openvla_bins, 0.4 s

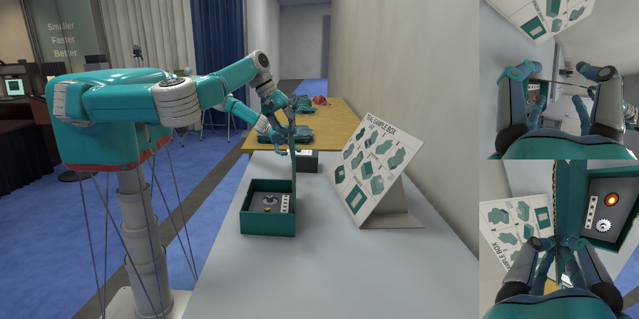R 145 -82 900, 49 85 21, -47 6 88, 5, tips 0 -10 124, 8 0 124, 0 9 123, -10 0 123. L 199 -57 1143, 44 42 -79, 65 -76 -5, 70, tips 0 42 123, 41 0 123, 0 -41 123, -41 0 124. Base. Camera 1319, -5 -94 -34

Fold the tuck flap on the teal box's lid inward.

109 137 135 118 148 75 0 128 130 127 126 127 126 128 126 126 130 128 126 128 128 128 128 128 128 142 128 128 128 128 128 128 128 128 128 128 128 128 128 128 128
